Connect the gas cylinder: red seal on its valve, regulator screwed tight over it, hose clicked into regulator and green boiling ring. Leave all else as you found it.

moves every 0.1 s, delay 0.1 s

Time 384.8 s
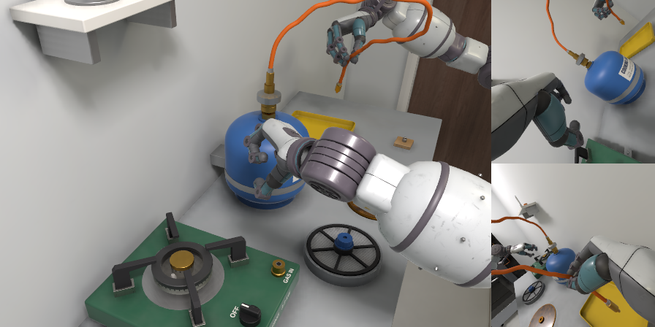C533 R573602543497549413400491499004t521545654i530569655m506569656e703628583 L506619423445578529513543410024t524473634i525411636m509445593e636613343

R511483455485505500500 L517501495494504508500t500500499i500503499
R507488451486504500500 L517502495495504509500i500503500
R504490448487504500500 L516502495494504509500t500498500i500503500
R503492448488504500500 L517503496494504509500t500499500i500501500
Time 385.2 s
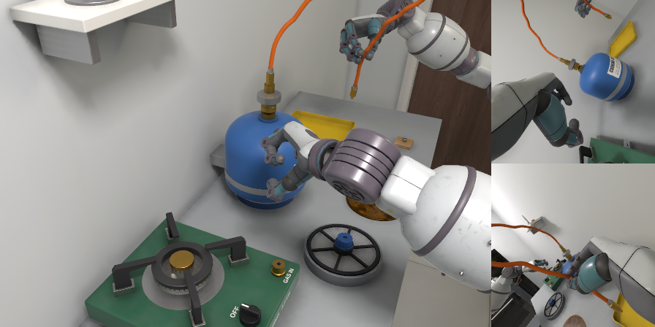C533 R576596526491534406401492506004t521545654i530569655m506569656e707635576 L512619422438574527504537407022t524473633i525414635m509445593e641614339

R503491448488504500500 L517501496494504509500t500495499i500504499m500500498
R503492448488504500500 L518502495494504508500t500499500i500501500m500501500
R503492447488505500500e504523457 L518502495494503508500m500500501
R503492448488505500500e504522453 L519502494495503508500t500499501i500498501m500500501
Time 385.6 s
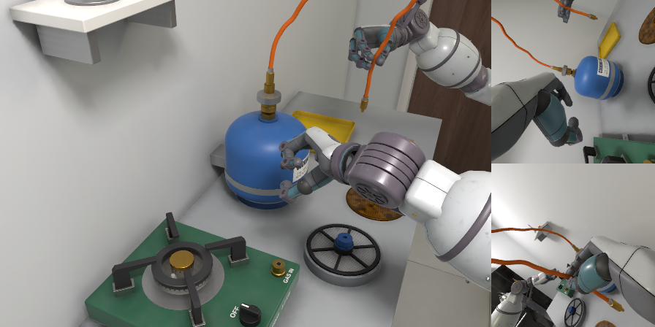C533 R577592505486519403401494513004t521545654i530569655m506569656e709644563 L519619420431569524495529404017t524469633i526417635m509446592e647614333

R503492447488505500500e504521450 L520503494495504509500t500499500
R502492449489504501500e504515462 L521503494494504509500i500499500
R498495451490504500500e501509474 L522504494494504508500
R492497455492503500500e496503485 L523503495494503508500
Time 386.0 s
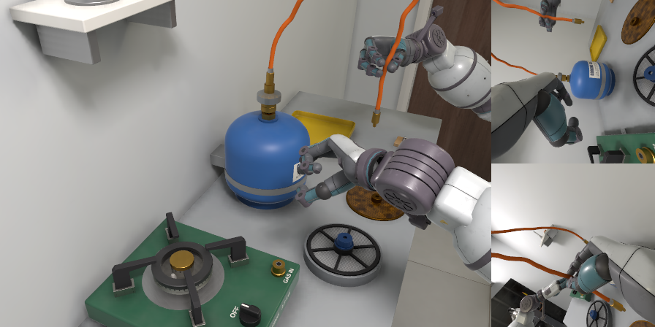C533 R577588484480503402402496520004t521545654i530569655m506569656e710652545 L527620418424561523487520403017t524468633i526415635m509446593e655614328

R485502459494502500500e488498495 L523504494495503508500
R479505462496501500500e481494504 L523504494495504508500
R476508465497501500500e477491509 L522505493495504507500
R475508466498501500500e474490507 L520504494495503507500
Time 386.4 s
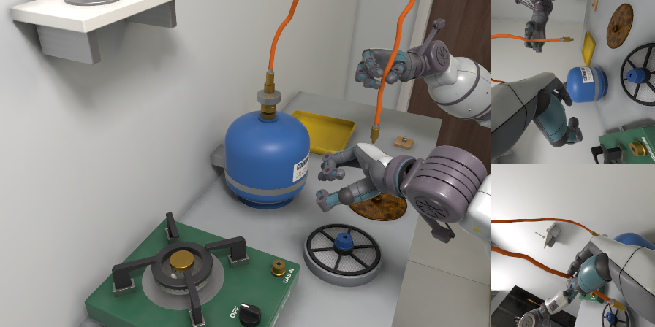C533 R571588468477496403403498523004t521544654i530569655m506569656e706651542 L536621415419554522481511403017t524468633i526415635m509446593e665613322

R475508466498501500500e473489504 L518504494495503507500
R475507466e472490498 L516503495496502506500
R474507465498502500500e474494485 L513502496497502505500
R474508465e478499472 L511502497498502503500
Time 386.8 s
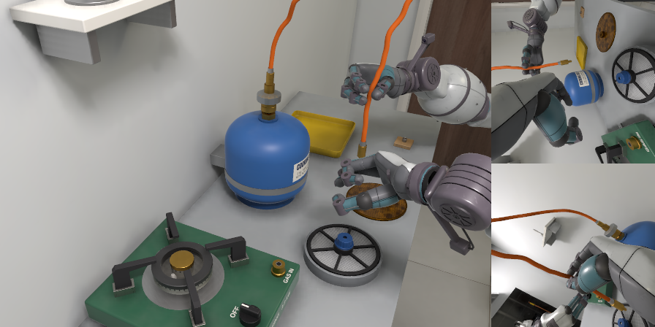C533 R561591454476493403403498524004t521544654i530569655m506569656e695647544 L543622413415548522477503403017t524468633i526415635m509446593e673612317

R475509465498501500500 L508502497498501502500
R475506465498501500500 L505500498
R475507465 L503501499499500501500
R475508465499502499500 L501500500
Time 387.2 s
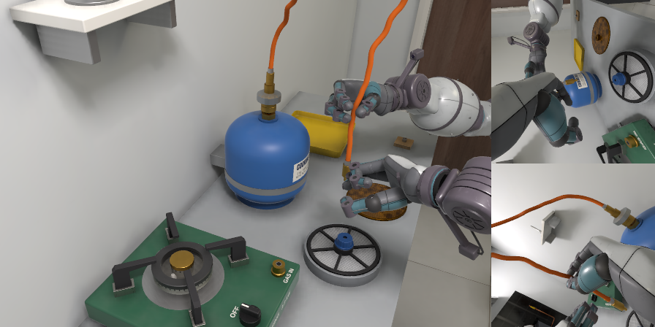C533 R549595438475490404403499525004t521544654i530569655m506569656e684646530 L546623412414546522475500403017t524468633i526415635m509446593e677611316

R474507466498502500500
R475507465e479492473
R476507467498501500500e475487484
R478507470e476486488
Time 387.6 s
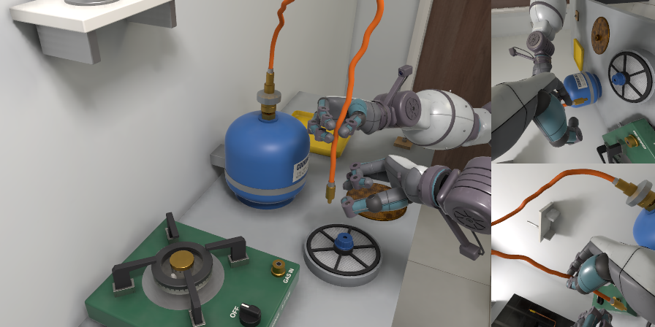C533 R539597424474487404404499526004t521544654i530569655m506569656e675642520 L546623412414546522475500403017t524468633i526415635m509446593e677611316

R483506477499501499500e482489490
R489503484e488493491
R495502492e496497493
Re500500496
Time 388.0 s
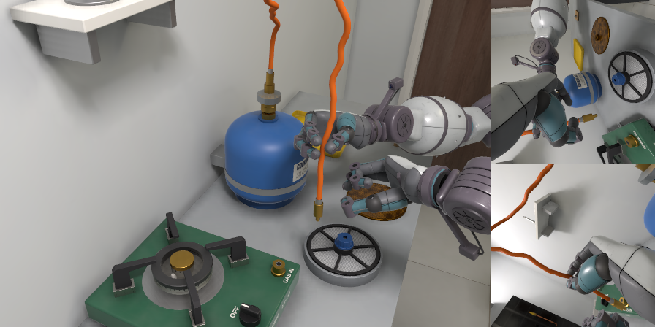C533 R534599417473486405404500527004t521544654i530569655m506569656e669639518 L546623412414546522475500403017t524468633i526415635m509446593e677611316

hold
hold
hold
hold
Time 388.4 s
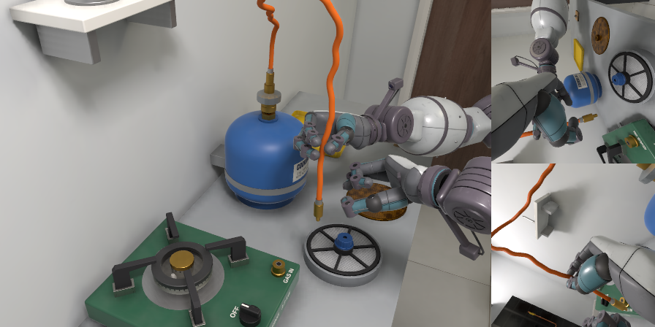C533 R534599417473487405404500527004t521544654i530569655m506569656e669638517 L546622412414546522475500403017t524468633i526415635m509446593e677611316

hold
hold
hold
hold
